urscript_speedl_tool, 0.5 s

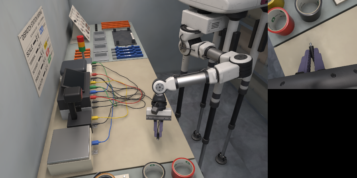R 93 741 693, -3 90 -43, -100 0 9, 10. Base. Camera 1649, -1 57 82, 100 2 0

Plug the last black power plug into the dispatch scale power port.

speedl(in_tool([0.029, 0.137, -0.017, -0.33, 0.01, 0.67]), a=5)
rq_move(255)
set_base([0.000, 0.000, 0.000])
